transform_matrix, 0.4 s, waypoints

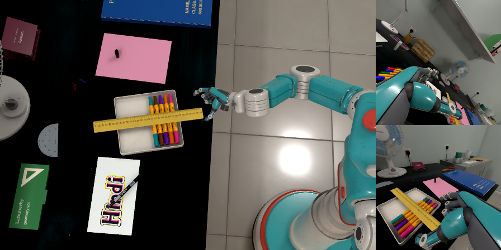R 460 -180 888, 66 35 -66, 47 -88 0, 47, tips 10 -8 80, 10 70 80, 4 29 48, -7 27 44, -14 26 39. L 345 235 1006, 42 -89 17, -91 -41 11, 63, tips 10 8 81, 14 -69 82, 3 -70 83, -8 -70 80, -19 -69 68. Camera 483 373 2136, 1 -37 -93, -100 -7 2
right matrix: 0.586 0.467 0.662 0.460 0.310 -0.884 0.349 -0.180 0.749 0.001 -0.663 0.888; gripper: 0.047; thumb: 0.010 -0.008 0.080; index: 0.010 0.070 0.080; middle: 0.004 0.029 0.048; ring: -0.007 0.027 0.044; little: -0.014 0.026 0.039
left matrix: 0.030 -0.907 0.419 0.345 0.205 -0.405 -0.891 0.235 0.978 0.112 0.174 1.006; gripper: 0.063; thumb: 0.010 0.008 0.081; index: 0.014 -0.069 0.082; middle: 0.003 -0.070 0.083; ring: -0.008 -0.070 0.080; little: -0.019 -0.069 0.068

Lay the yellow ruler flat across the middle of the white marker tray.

right matrix: 0.584 0.470 0.661 0.459 0.311 -0.883 0.353 -0.179 0.750 -0.001 -0.662 0.889; thumb: 0.010 -0.008 0.079; middle: 0.004 0.029 0.049; little: -0.014 0.026 0.040
left matrix: 0.029 -0.907 0.420 0.345 0.204 -0.406 -0.891 0.235 0.979 0.111 0.173 1.006
